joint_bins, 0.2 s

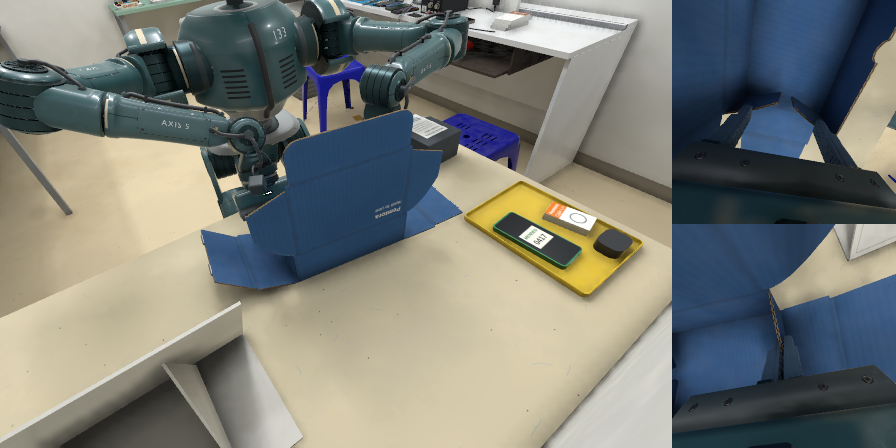R joints 109 34 -118 117 67 -65 91, 479 -122 48, 46 -1 -89, -2 -100 -1, 3. L joints 95 29 -91 94 94 -91 -27, 475 99 85, 1 0 -100, -100 3 -1, 86. Torso joints 247. Base. Camera 943 -224 518, -67 31 -68, 47 88 -7

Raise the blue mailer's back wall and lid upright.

128 128 128 128 128 128 128 11 128 128 128 128 128 128 128 204 128 128 128 128
